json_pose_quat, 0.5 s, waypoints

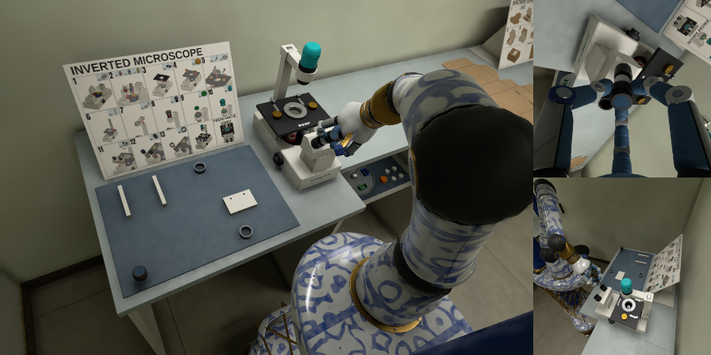R 408 -49 225, 50 1 -87, 87 2 50, 24, tips 0 -20 146, 17 9 145, -18 9 145. Base. Camera 11 409 754, 50 -37 -78, -44 -89 14
{"arm": {"position": [0.408, -0.049, 0.225], "rotation": [0.179, 0.676, 0.691, 0.184], "gripper": 0.024, "thumb": [0.000, -0.020, 0.146], "index": [0.017, 0.009, 0.145], "middle": [-0.018, 0.009, 0.145]}, "base": [0.000, 0.000, 0.000]}

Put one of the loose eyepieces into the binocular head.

{"arm": {"position": [0.420, -0.049, 0.210], "gripper": 0.009, "thumb": [0.000, -0.007, 0.139], "index": [0.004, 0.002, 0.138], "middle": [-0.003, -0.001, 0.136]}}
